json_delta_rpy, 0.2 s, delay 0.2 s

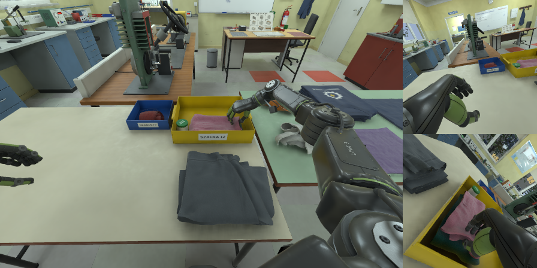R 591 -438 56, 17 8 -98, 43 89 15, 18, tips 15 31 124, 21 63 125, 4 64 125, -13 63 122, -28 63 109. L 478 257 209, 13 -48 -87, -97 11 -20, 42, tips 15 -18 125, 21 -75 126, 4 -75 125, -13 -76 122, -28 -78 109. Base. Head -24 42. Camera 99 -34 531, 68 -30 -67, -41 -91 0

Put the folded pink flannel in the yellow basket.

{"right": {"position": {"x": -0.4, "y": -0.9, "z": -0.2}, "rotation": {"roll": -1.8, "pitch": 1.3, "yaw": 0.0}, "grip": 0.31, "thumb": {"thumb_x": 0.0, "thumb_y": -1.6, "thumb_z": 0.2}, "index": {"index_x": 0.0, "index_y": 2.6, "index_z": 0.0}, "middle": {"middle_x": 0.0, "middle_y": 2.4, "middle_z": 0.0}, "ring": {"ring_x": 0.0, "ring_y": 2.2, "ring_z": 0.0}, "little": {"little_x": 0.0, "little_y": 2.2, "little_z": 0.0}}}
